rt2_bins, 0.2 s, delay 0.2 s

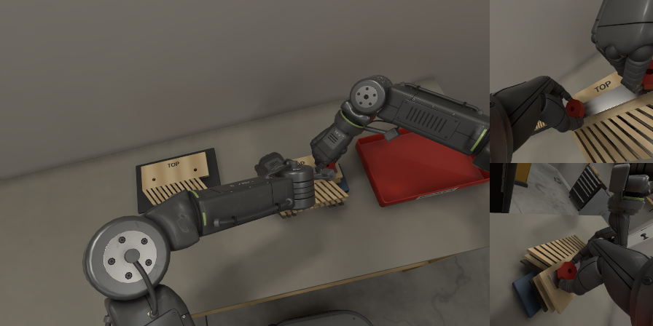R 543 -63 122, 0 0 -100, -44 90 0, 18, tips 13 19 104, 12 61 105, 5 37 55, -8 35 49, -18 34 45. L 540 57 121, 0 0 -100, -97 -26 0, 18, tips 12 -18 104, 13 -60 105, 6 -37 56, -8 -35 50, -18 -34 45. Base. Camera 253 107 814, 44 3 -90, -17 -98 -11

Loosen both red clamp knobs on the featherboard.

0 127 128 128 127 129 75 194 129 125 128 128 131 128 128 128 128 128 128 128 128 128 129 127 127 128 128 128 73 193 128 131 128 128 125 128 128 128 128 128 128 128 128 129 128 128 128 128
